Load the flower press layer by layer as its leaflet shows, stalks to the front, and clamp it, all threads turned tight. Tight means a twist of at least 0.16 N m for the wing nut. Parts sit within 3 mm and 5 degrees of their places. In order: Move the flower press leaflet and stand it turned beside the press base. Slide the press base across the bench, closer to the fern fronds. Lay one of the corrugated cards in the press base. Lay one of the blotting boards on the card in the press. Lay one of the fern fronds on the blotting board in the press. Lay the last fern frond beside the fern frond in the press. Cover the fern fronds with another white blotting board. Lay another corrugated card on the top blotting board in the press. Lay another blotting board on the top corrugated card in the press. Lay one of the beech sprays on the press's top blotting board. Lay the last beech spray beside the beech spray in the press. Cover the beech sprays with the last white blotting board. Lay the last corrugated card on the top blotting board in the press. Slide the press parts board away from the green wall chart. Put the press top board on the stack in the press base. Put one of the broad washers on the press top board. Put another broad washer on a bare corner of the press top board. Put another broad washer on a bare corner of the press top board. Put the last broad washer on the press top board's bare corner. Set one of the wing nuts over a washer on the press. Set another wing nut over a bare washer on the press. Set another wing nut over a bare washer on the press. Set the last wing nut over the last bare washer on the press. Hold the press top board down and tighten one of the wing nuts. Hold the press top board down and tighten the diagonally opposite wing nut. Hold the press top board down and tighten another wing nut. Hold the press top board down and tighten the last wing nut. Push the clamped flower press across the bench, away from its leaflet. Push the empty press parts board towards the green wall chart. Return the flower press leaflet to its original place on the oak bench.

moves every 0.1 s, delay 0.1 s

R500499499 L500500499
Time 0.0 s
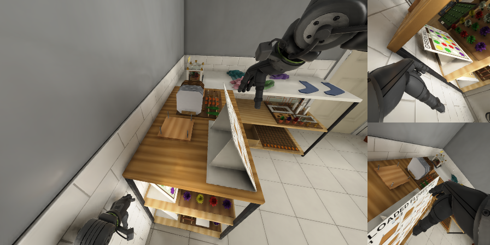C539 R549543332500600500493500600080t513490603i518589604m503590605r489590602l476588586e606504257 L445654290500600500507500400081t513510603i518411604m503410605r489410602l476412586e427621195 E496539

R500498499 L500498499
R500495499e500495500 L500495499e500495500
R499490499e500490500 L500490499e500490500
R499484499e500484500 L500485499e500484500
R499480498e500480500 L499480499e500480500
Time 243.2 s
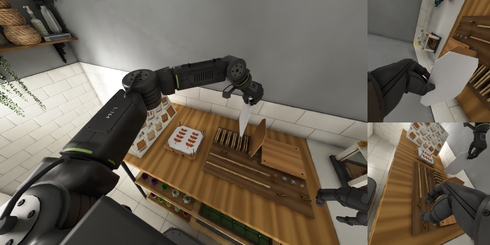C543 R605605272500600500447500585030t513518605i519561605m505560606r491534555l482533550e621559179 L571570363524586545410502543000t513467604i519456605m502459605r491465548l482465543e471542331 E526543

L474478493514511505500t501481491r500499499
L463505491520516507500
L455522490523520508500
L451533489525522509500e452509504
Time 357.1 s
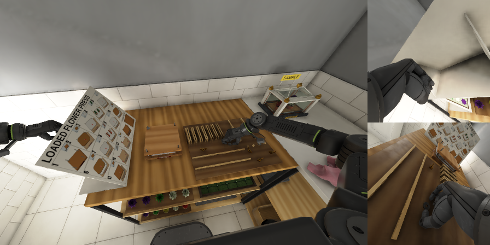C546 R564644347500600500400500507017t514519591i514560591m505537562r492534555l482533550e615569287 L374608333530592525429539441000t517463568i515460604m505463563r491466556l481467551e376564246 E490546

hold
hold
Rt500505500i500495500
hold
hold
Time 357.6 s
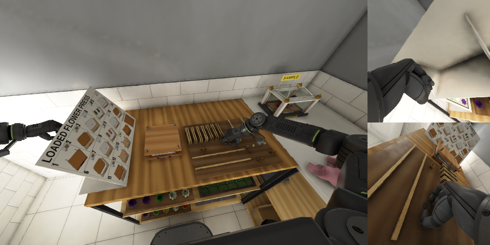C546 R564644347500600500400500507013t514521591i514558591m505537562r492534555l482533550e615570287 L374608333530592525429539441000t517463568i515460604m505463563r491466556l481467551e376564246 E490546

Ri500496501
Rt500501500i500496501
Rt500502500i500495500
Rt500503500i501495500
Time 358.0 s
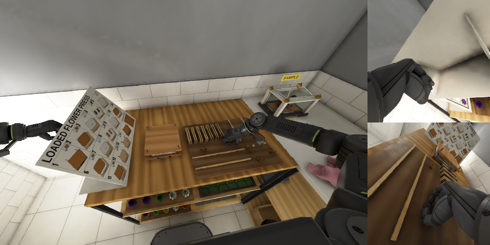C546 R564644347500600500400500507008t514524591i515553592m505537562r492534555l482533550e615569287 L374608333530592525429539441000t517463568i515460604m505463563r491466556l481467551e376564246 E490546

Rt500503500i501495500
Rt500503500i500495500
Rt500500499i500498499
Rt500502498i500497498m500500498r499500498l500500498
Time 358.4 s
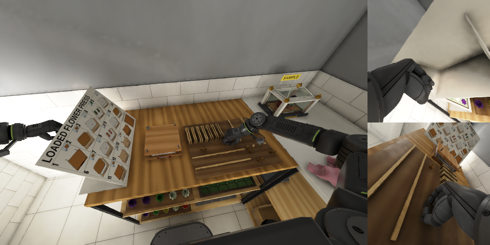C546 R564643347500600500400500507005t514526591i515550593m505537562r492534555l482533550e615569287 L374608333530592525429539441000t517463568i515460604m505463563r491466556l481467551e376564246 E490546

Rm500500497l501500498
Rt501504498i501496498r500500497
Rm500500497l501500498
Rr500500498
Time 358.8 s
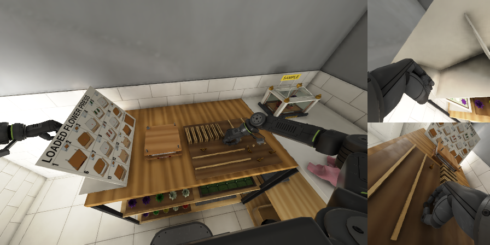C546 R564644347500600500400500507005t515525590i515550592m506537559r492534553l482533548e615570287 L374608333530592525429539441000t517463568i515460604m505463563r491466556l481467551e376564246 E490546

Rt500504499m500500497r500500498l500500498
hold
hold
R501499499
R501498499r500501499l500501499
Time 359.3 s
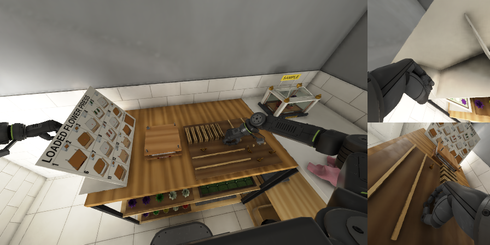C546 R564644347500600500400500507005t515525591i515550592m506537556r492534551l482533546e615569287 L374608333530592525429539441000t517463568i515460604m505463563r491466556l481467551e376564246 E490546

R501495499
R500492499
R496488499
R492486498500501500500
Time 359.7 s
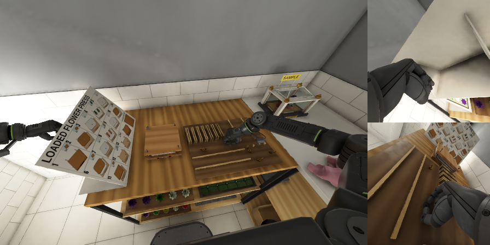C546 R564641347500600500400500507005t515525591i515550592m506537556r492535550l482534545e616569286 L374608333530592525429539441000t517463568i515460604m505463563r491466556l481467551e376564246 E490546

R485485497500502500500
R478485495500503500500
R469486494500504500500
R462487493500505500500e495495509
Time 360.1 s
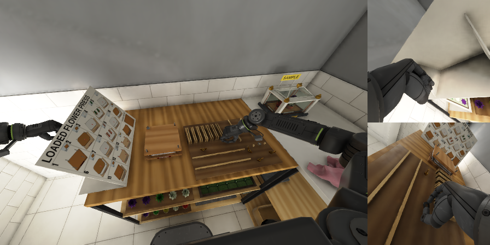C546 R557636346500600500401500510005t515525591i515550592m506537556r492535550l482534545e616567287 L374608333530592525429539441000t517463568i515460604m505463563r491466556l481467551e376564246 E490546

R458488492500505500500e493496511
R456488492500505501500e491497513
R455488492500505501500e489497515
R456488492500505501500
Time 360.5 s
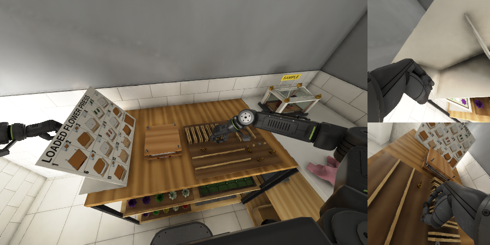C546 R541632343500600500401500517005t515525591i515550592m506537556r492535550l482534545e613566291 L374608333530592525429539441000t517463568i515460604m505463563r491466556l481467551e376564246 E490546

R455487491500505500500
R455488491500505500500
R456488492500506500500
R456489492501506501500
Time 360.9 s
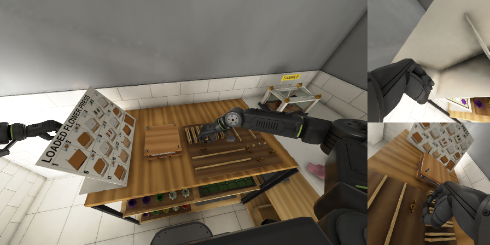C546 R525628341501600499403501523005t515525591i515550592m506537556r492535550l482534545e607565298 L374608333530592525429539441000t517463568i515460604m505463563r491466556l481467551e376564246 E490546

R456490492501506501500
R455492491500505501500e474500522
R455494491500505501500e470500523
R455496491500505501500
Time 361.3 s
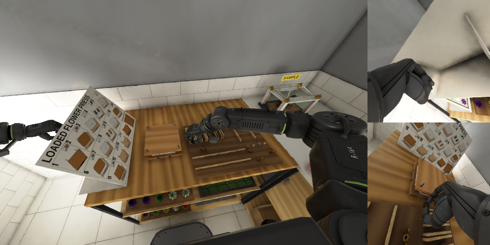C546 R508625338500600500405501530005t515525591i515550592m506537556r492535550l482534545e598565305 L374608333530592525429539441000t517463568i515460604m505463563r491466556l481467551e376564246 E490546

R455498491500506500500
R455499492500506500500
R455500492501506501500
R455500491501506501500
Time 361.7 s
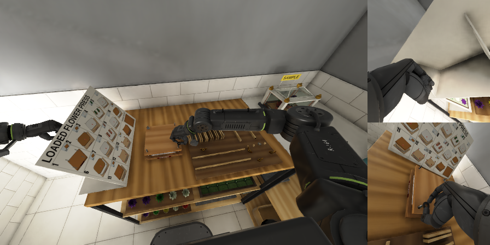C546 R492625335501600499407501537005t515525591i515550592m506537556r492535550l482534545e586567312 L374608333530592525429539441000t517463568i515460604m505463563r491466556l481467551e376564246 E490546

R455501491501506501500
R455501491500505500500e457507513
R455501492500505500500e455506511
R456500492501505500500e456507508
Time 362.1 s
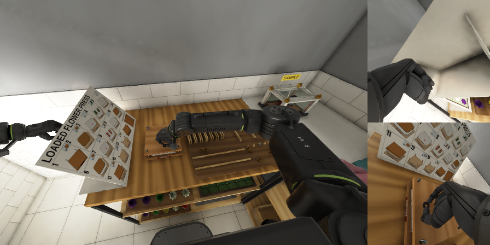C546 R475625332501600499410501543005t515525591i515550592m506537556r492535550l482534545e570570317 L374608333530592525429539441000t517463568i515460604m505463563r491466556l481467551e376564246 E490546

R458500492501505501500e458507505
R463501492501505501500
R471502494500504501500
R479503495500503500500
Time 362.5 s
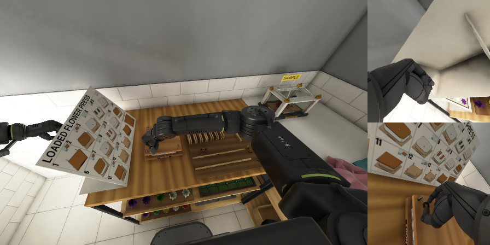C546 R461626330501600500412501548005t515525591i515550592m506537556r492535550l482534545e557573318 L374609333530592525429539441000t517463568i515460604m505463563r491466556l481467551e377564246 E490546

R488502497
R494502498501501501500
hold
hold
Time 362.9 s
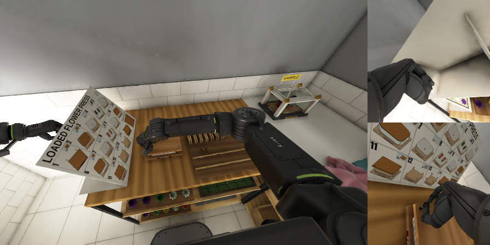C546 R457627329500600500413500550005t515525591i515550592m506537556r492535550l482534545e553574318 L375609333530592525429539441000t517463568i515460604m505463563r491466556l481467551e377564246 E490546

hold
hold
hold
R502499499
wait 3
R502501500
R503502501
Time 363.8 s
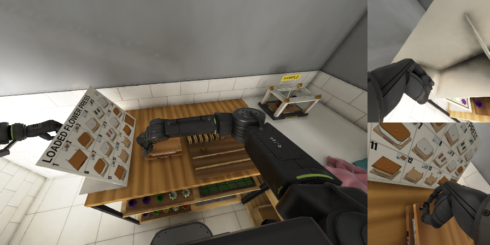C546 R458627329500600500413500550005t515525591i515550592m506537556r492535550l482534545e554574318 L374609333530592525429539441000t517463568i515460604m505463563r491466556l481467551e377564246 E490546

R503503500
R502503500
R501503499
R501503499
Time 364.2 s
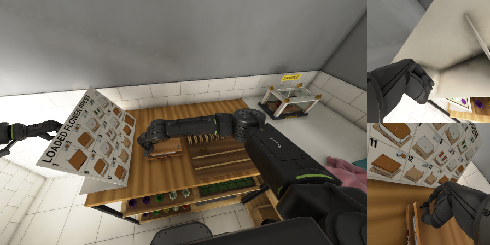C546 R458628330500600500413500550005t515525591i515550592m506537556r492535550l482534545e554575318 L374609333530592525429539441000t517463568i515460604m505463563r491466556l481467551e377564246 E490546

R501504499
R501505499
R501505499
R501505499
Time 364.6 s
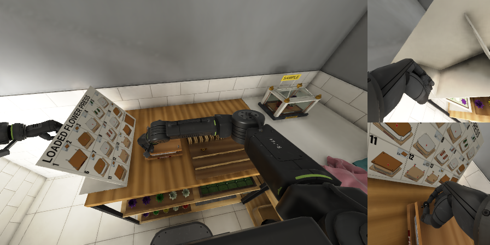C546 R458630330500600500413500550005t515525591i515550592m506537556r492535550l482534545e554576317 L374609333530592525429539441000t517463568i515460604m505463563r491466556l481467551e377564246 E490546

R501504499
R501504499
hold
hold
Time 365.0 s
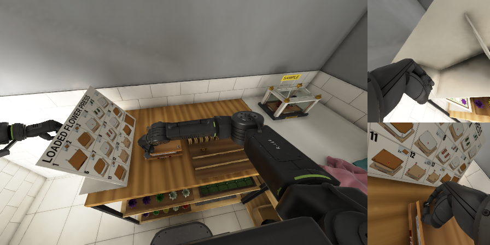C546 R458632330500600500413500550005t515525591i515550592m506537556r492535550l482534545e554577317 L374609333530592525429539441000t517463568i515460604m505463563r491466556l481467551e377564246 E490546

hold
Ri500497499
Rt500501500i500499500
Rt500499500i500501500
Rt500498500
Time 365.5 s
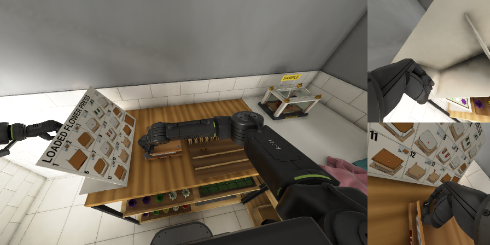C546 R458632330500600500413500550005t514525591i515550592m506537556r492535550l482534545e554577317 L374609333530592525429539441000t517463568i515460604m505463563r491466556l481467551e377564246 E490546

Rt500497500i500503500
Rt500495500i499507500m500500503r500500502l500500501
Rt500497500m500500504r500500503l500499503
Rt500499500m500500505
